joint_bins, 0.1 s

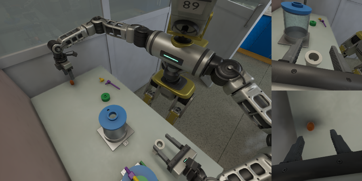R joints 94 81 -104 79 -87 80 -6, 400 -545 100, 0 0 -100, -7 100 0, 62. L joints 58 67 -80 95 -20 68 -105, 376 170 150, -17 -96 -21, -98 18 0, 64. Torso joints 383. Base. Camera 599 187 684, -52 -41 -75, -65 76 4

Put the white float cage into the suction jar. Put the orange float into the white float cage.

124 126 123 122 132 120 123 143 128 128 128 128 128 128 128 149 128 128 128 128
